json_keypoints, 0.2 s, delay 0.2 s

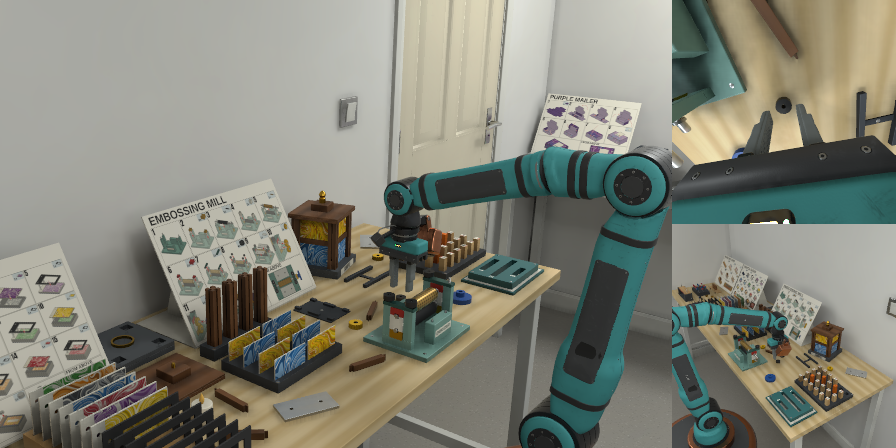R 479 -118 46, 0 0 -100, 97 -26 0, 34. Base. Camera -58 1508 756, 38 -87 -31, -91 -41 2
{"arm": {"points": [479.1, -118.6, 166.3, 453.2, -111.0, 46.3, 505.2, -125.1, 46.2]}, "base": [0.0, 0.0, 0.000]}

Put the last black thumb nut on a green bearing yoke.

{"arm": {"points": [479.5, -116.6, 144.3, 453.6, -109.1, 24.4, 505.6, -123.2, 24.3]}}
